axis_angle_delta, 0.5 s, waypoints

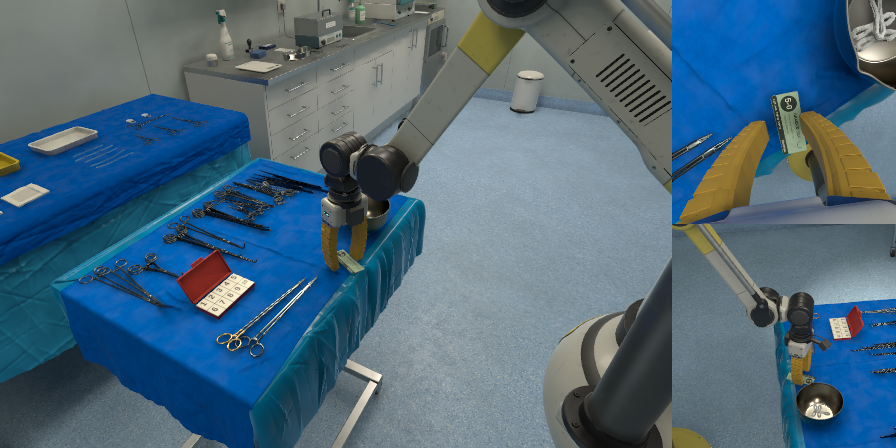R 510 327 7, 0 0 -100, 33 -94 0, 43. Camera -172 519 599, 80 -20 -57, -26 -97 -1

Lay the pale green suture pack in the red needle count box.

position: 0.0 0.0 -0.3; gripper: 3.4
